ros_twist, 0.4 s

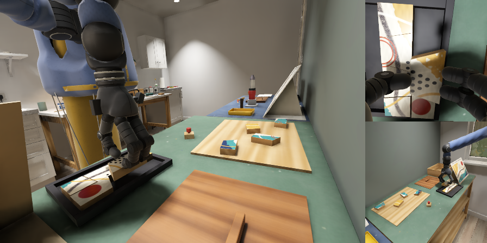R 634 -502 63, -1 0 -100, 98 -21 -1, 42, tips 0 -33 159, 15 32 160, -15 32 160. Camera 929 -768 242, -43 87 -25, 90 42 -7

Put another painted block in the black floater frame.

twist: {linear: {x: 0.002, y: 0.001, z: -0.005}, angular: {x: 0.00, y: 0.00, z: 0.00}}
gripper: {position: 0.027}
thumb: {thumb_x: 0.000, thumb_y: 0.000, thumb_z: 0.000}
index: {index_x: 0.000, index_y: 0.000, index_z: 0.000}
middle: {middle_x: 0.000, middle_y: 0.000, middle_z: 0.000}
